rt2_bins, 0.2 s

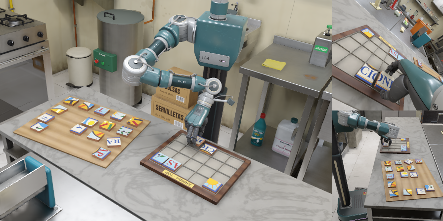R 388 43 46, 1 1 -100, 96 -26 1, 49, tips 13 14 124, 24 78 126, 6 78 125, -10 42 56, -22 42 51. Base. Camera 1572 274 897, -82 -26 -52, -34 94 6

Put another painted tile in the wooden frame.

0 129 128 128 127 127 127 164 128 128 128 128 128 128 128 128 128 128 128 128 128 128 128 128 128 128
